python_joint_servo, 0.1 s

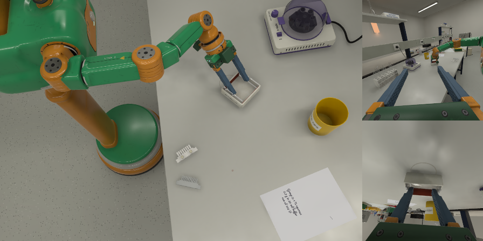R joints 90 8 -107 57 -122 86 -73, 534 -176 37, 42 -52 -74, 78 62 0, 49. L joints 73 120 -82 82 6 90 -98, 271 348 255, 62 -78 -7, -78 -62 -4, 80. Torso joints 799. Camera 382 -607 914, -4 36 -93, 99 -12 -9
right.servo_j([1.577, 0.140, -1.859, 1.003, -2.127, 1.503, -1.283])
right.gripper.move(0.049)
left.servo_j([1.266, 2.100, -1.423, 1.423, 0.098, 1.566, -1.710])
left.gripper.move(0.080)
torso.move(0.799)

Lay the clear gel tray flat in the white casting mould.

right.servo_j([1.570, 0.138, -1.861, 0.995, -2.129, 1.495, -1.283])
right.gripper.move(0.051)
left.servo_j([1.266, 2.097, -1.425, 1.418, 0.099, 1.568, -1.710])
